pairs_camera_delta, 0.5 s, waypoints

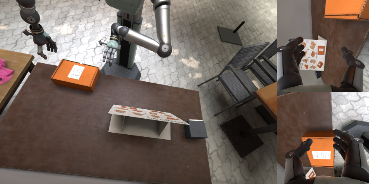R -579 -251 834, -18 55 82, 15 -80 57, 58, tips 0 -39 145, 23 37 147, 0 37 147, -23 37 147. L -198 -201 878, -22 98 0, -8 -2 100, 105, tips 0 62 145, 23 -61 147, 0 -61 147, -23 -61 146. Base. Camera 883, 16 -46 -87

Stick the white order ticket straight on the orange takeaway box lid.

done
